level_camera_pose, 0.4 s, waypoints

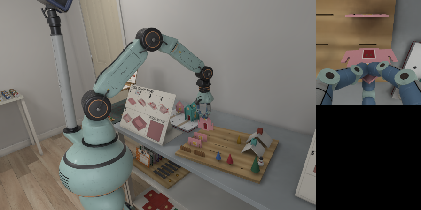R 209 562 1152, 0 100 0, -38 0 93, 0, tips 0 -7 146, 6 3 146, -8 6 147. Base. Camera 701, -4 38 93, 99 10 0
R552640538500600500462500593000t500500500i500500500m500500500 B500500500

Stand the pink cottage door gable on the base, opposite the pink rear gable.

R545630552501600500466500594000t500510495i488494493m515491491
